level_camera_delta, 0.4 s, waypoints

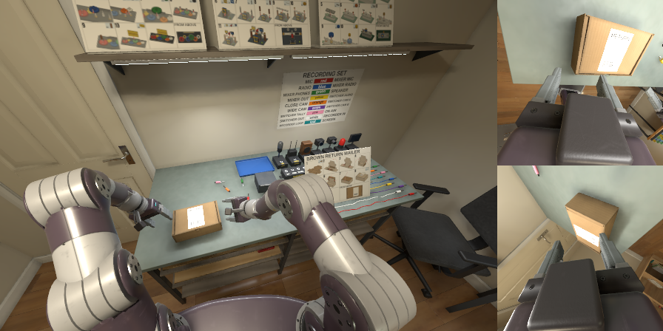R -93 632 450, -66 62 43, 22 70 -68, 70. L -373 633 397, 24 95 18, 92 -28 28, 70. Base. Head -4 40. Camera 793, 0 64 77, 100 0 0

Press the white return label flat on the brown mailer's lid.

R500500500 L486496494502501493500 B500500500
